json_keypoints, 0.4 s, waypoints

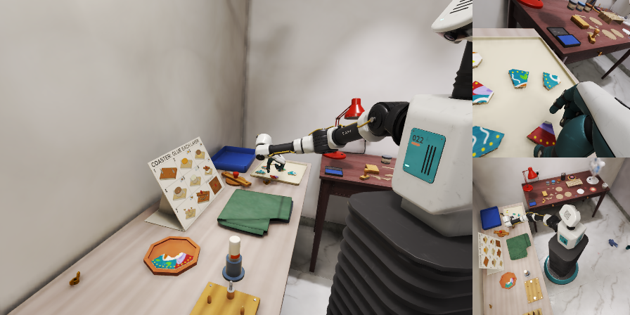R 140 -794 51, 3 -25 -97, -99 -12 1, 34, tips 15 13 125, 15 81 126, 6 43 75, -10 40 66, -21 39 60. Base. Camera 591 458 588, -17 -93 -34, -98 17 4
{"arm": {"points": [137.0, -763.8, 166.8, 166.7, -790.9, 50.6, 113.4, -797.4, 50.8], "thumb": [15.1, 13.2, 124.5], "index": [15.1, 80.5, 125.6], "middle": [6.2, 43.3, 74.6], "ring": [-10.0, 40.2, 66.3], "little": [-21.0, 39.1, 59.6]}, "base": [0.0, 0.0, 0.000]}

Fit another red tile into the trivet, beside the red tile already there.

{"arm": {"points": [131.5, -760.2, 135.0, 161.0, -788.5, 19.0, 107.7, -793.5, 19.0], "thumb": [15.1, 13.4, 124.5], "index": [15.1, 80.7, 125.6], "middle": [6.3, 43.3, 74.6], "little": [-20.7, 39.1, 59.7]}, "base": [0.0, 0.1, 0.000]}
